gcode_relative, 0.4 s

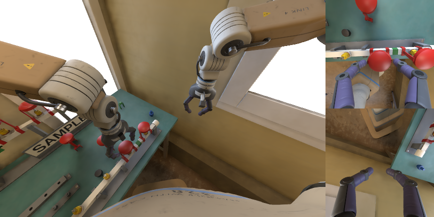R 380 -201 212, -1 1 -100, 44 90 0, 30, tips 0 -23 146, 0 23 146. L 291 112 157, 0 0 -100, 74 -68 1, 63, tips 0 40 146, 0 -40 147. Base. Camera 97 -12 586, 65 -10 -75, -15 -99 0

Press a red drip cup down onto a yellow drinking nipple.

T2 G91 G1 X-24.8 Y23.6 Z18.3 A3.3 B3.1 C0.1 S64.3
